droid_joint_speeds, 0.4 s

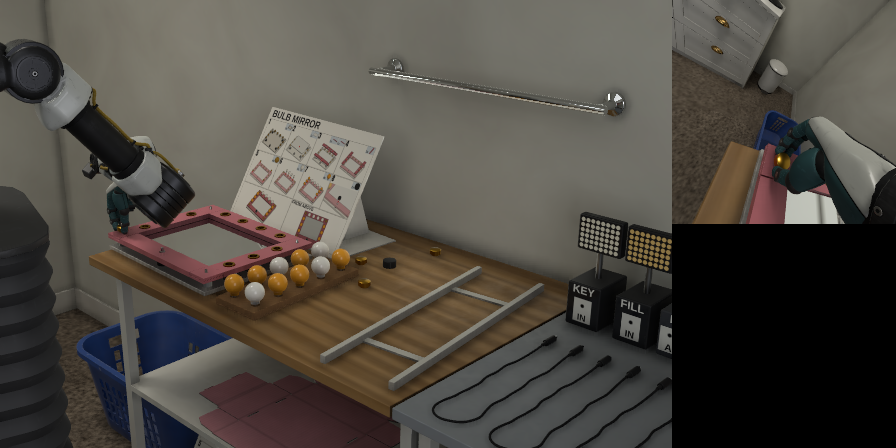R joints -3 41 100 38 -56 4, 442 -428 60, 0 0 -100, 100 5 0, 18, tips 15 31 124, 24 62 125, 6 66 125, -10 43 56, -22 42 51. Torso joints 399. Base. Camera -1563 92 779, 83 -45 -34, -48 -88 -1

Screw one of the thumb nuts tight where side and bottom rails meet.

[-0.01, 0.00, 0.04, -0.06, -0.03, 0.10, 0.96, 0.001, -0.006, 0.002, 0.000, 0.003, -0.001, 0.000, 0.004, 0.002, 0.000, 0.000, 0.000, 0.000, 0.000, 0.000, 0.000, 0.000, 0.000, 0.000]
